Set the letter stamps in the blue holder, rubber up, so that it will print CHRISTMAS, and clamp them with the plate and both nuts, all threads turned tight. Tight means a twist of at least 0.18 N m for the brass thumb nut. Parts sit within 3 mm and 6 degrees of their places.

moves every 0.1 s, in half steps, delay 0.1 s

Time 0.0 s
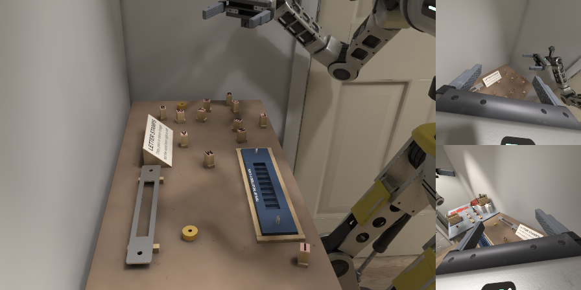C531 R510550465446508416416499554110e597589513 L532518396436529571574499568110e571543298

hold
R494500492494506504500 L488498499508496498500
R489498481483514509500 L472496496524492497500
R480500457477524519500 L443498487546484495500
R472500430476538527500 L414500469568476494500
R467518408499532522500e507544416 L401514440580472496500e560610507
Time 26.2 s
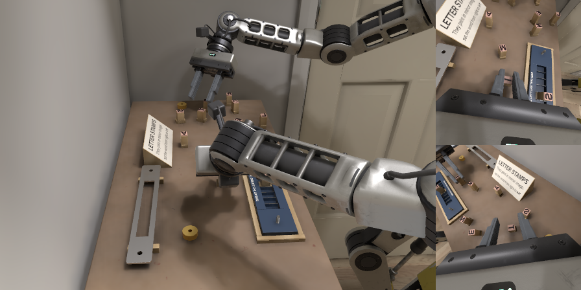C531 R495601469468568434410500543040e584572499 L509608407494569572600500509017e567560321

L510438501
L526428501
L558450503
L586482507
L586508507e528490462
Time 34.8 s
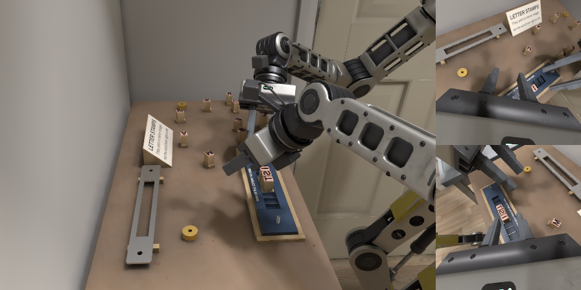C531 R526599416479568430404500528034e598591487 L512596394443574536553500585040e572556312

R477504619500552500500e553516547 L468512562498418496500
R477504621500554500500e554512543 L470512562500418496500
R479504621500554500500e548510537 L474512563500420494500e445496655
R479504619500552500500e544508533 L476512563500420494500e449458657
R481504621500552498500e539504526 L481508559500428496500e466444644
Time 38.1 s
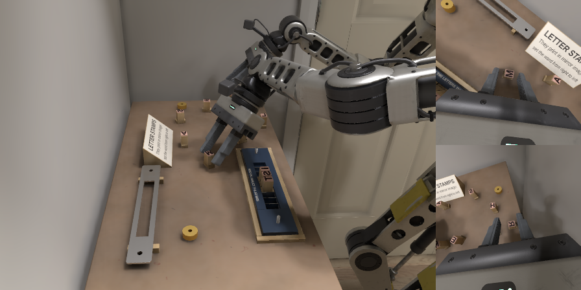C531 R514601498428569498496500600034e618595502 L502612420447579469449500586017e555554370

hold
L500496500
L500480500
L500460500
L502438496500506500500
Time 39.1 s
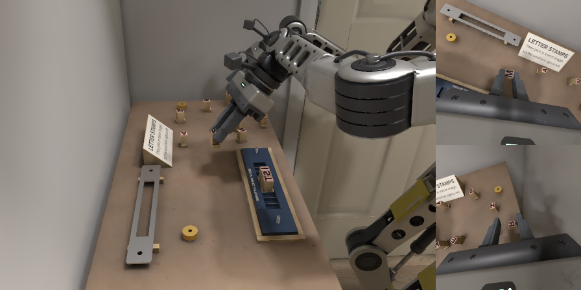C531 R514601498428569498496500600034e618595502 L508596413439579497496500600017e553545347

L536500466500580500500
L536500466500580500500
L538502466500578498500e546474392
L540502464500578498500e551472405
L540500466500574500500e550474421
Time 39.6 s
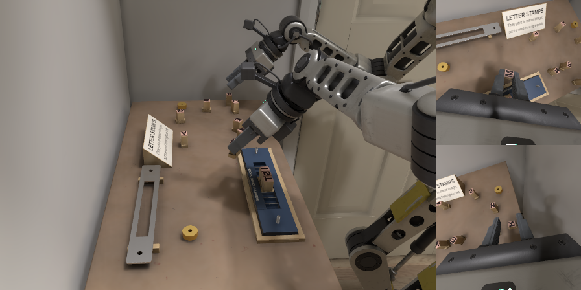C531 R514601498428569498496500600034e618595502 L517596404450579535558500581017e564540317

L538500468500570500500e543464438
L536502470500566500500e537464452
L534502470500562500500e532482464
L532506468500560500500e528496471
L532514470500558500500e519508483
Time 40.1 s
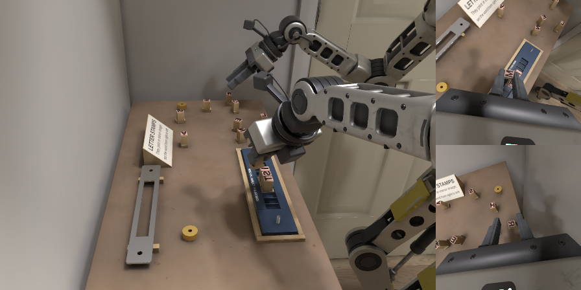C531 R514601498428569498496500600034e618595502 L526597396478579558594500535017e574534304

L532522472500554500500
L521516483500536500500
L510508493500516500500
hold
hold
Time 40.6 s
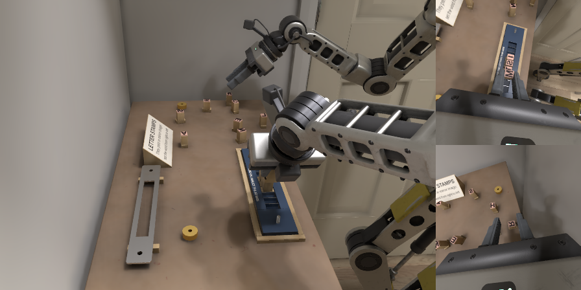C531 R514601498428569498496500600034e618595502 L531600392495579561600500509017e576537302

hold
L500504502
L500510504
L500524502
L500536500
L502538500
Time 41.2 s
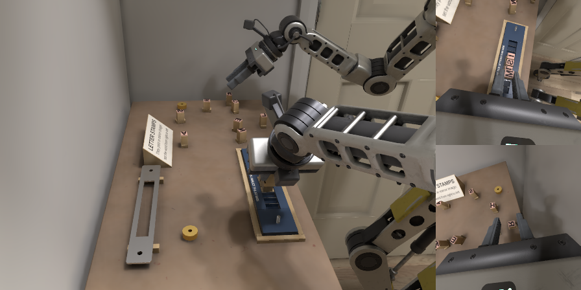C531 R514601498428569498496500600034e618595502 L531606392495579561600500509017e575539303

L500530500
L500522500
L500516500
L500510500
hold
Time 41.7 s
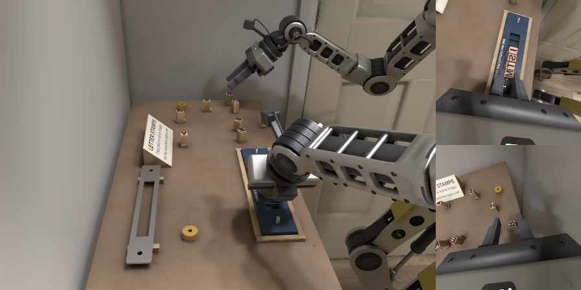C531 R514601498428569498496500600034e618595502 L531610392495579561600500509017e574541304

hold
R500514502
R502528502
R502540502
R502544502
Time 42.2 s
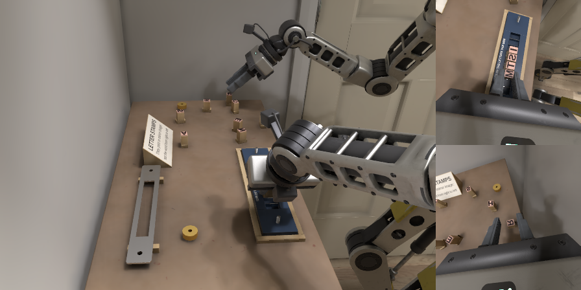C531 R514606498428569498496500600034e620596502 L531610392495579561600500509017e574541304

R502536502
R502524502498500500500
R500510500
R500504500500500500480 L500500500500502500511
hold
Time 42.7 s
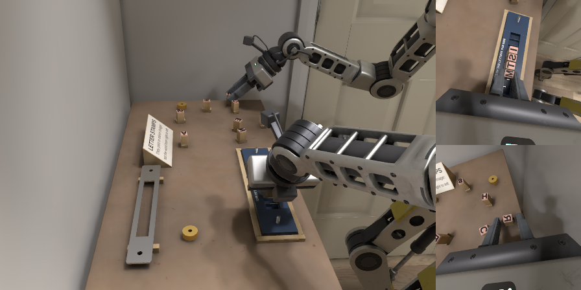C531 R514612498428569497496500600017e622597501 L531610392495579561600500508028e574541304

hold
hold
R500496500 L500498500
R500480500 L500484500
R500460498500498500500 L500468500
R501438490500494500500 L500452496500498500500
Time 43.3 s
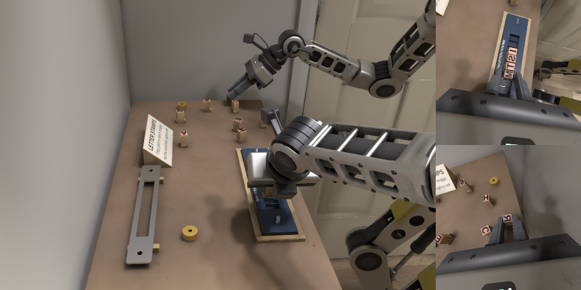C531 R514607498428569497496500600017e621596502 L531607392495579561600500508028e575540304

R502428472500486500500e473488511 L501444486502496500512
R508444434500468500500e478490507 L500456456508488500500
R512472400500450500500e484494503 L502474426512478501500
R515490383500442500500e484494499 L503488404514474503500
R517498377500438500500e478496495 L502492400516472503500
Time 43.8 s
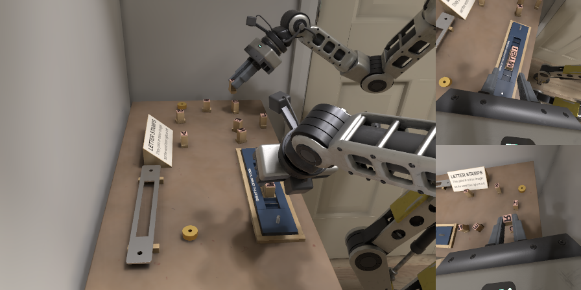C531 R517596475434569470458500591017e616593503 L531597375483573566597500525040e589536293

R519500375500436500500e470494490 L500496422512478503500
R521500375500436500500e463494484 L501498452506486502500
R521500377498436500500e457492476 L501500478
R523500377498436500500e452490469 L500502492502498500500
R523500377500438500500e446486463
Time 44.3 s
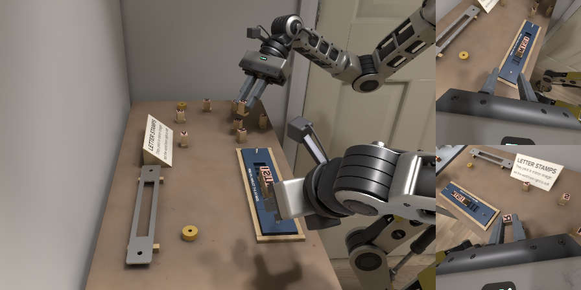C531 R522596445459569440417500556017e605591498 L532597365476569568594500534040e600536288

R523500381500438500500e440484455
R525502383500438500500e439480447
R524506387500438500500e441476441
R522514401500446500500e449478441
R516520423500458500500
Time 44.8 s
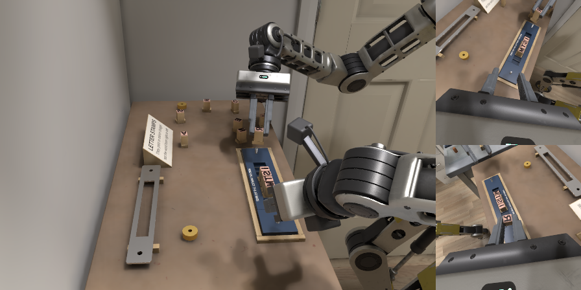C531 R528598415498569428400500503017e590586484 L532597365476569568594500534040e600536288

R510516457500476500500
R503508484500490500500
hold
R500500500
hold
hold
